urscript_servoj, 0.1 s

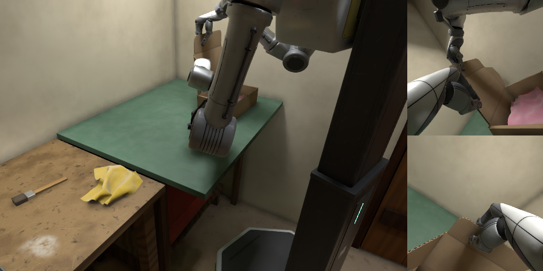R joints 29 14 -28 114 8 -87 27, 645 -93 1105, 16 4 -99, 95 26 16, 0, tips 17 42 133, 25 55 136, 1 56 135, -12 59 129. L joints 1 18 -44 107 -5 -15 19, 532 -21 984, 52 -47 -72, -53 48 -70, 0, tips 17 -44 135, 18 -56 136, 7 -47 71, -11 -45 64. Torso joints 915. Base. Camera -305 725 1350, 65 -58 -50, -65 -76 3
servoj([0.4993, 0.2450, -0.4913, 1.9898, 0.1440, -1.5230, 0.4785]) # right
rq_move(255) # right
set_thumb([0.017, 0.042, 0.133]) # right
set_index([0.025, 0.055, 0.136]) # right
set_middle([0.001, 0.056, 0.135]) # right
set_ring([-0.012, 0.059, 0.129]) # right
servoj([0.0253, 0.3057, -0.7698, 1.8733, -0.0899, -0.2649, 0.3251]) # left
rq_move(255) # left
set_thumb([0.017, -0.044, 0.135]) # left
set_index([0.018, -0.056, 0.136]) # left
set_middle([0.007, -0.047, 0.071]) # left
set_ring([-0.011, -0.045, 0.064]) # left
set_torso([0.915])
set_base([0.000, 0.000, 0.0000])

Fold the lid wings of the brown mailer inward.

servoj([0.4970, 0.2427, -0.4951, 1.9888, 0.1380, -1.5217, 0.4820]) # right
set_thumb([0.015, 0.074, 0.118]) # right
set_index([0.019, 0.032, 0.123]) # right
set_middle([0.005, 0.041, 0.125]) # right
set_ring([-0.012, 0.055, 0.128]) # right
servoj([0.0659, 0.3052, -0.7751, 1.8617, -0.0703, -0.3091, 0.3386]) # left
rq_move(254) # left
set_thumb([0.021, -0.071, 0.123]) # left
set_index([0.023, -0.029, 0.123]) # left
set_middle([0.007, -0.047, 0.074]) # left
set_ring([-0.011, -0.044, 0.066]) # left
set_base([0.000, 0.000, -0.0001])
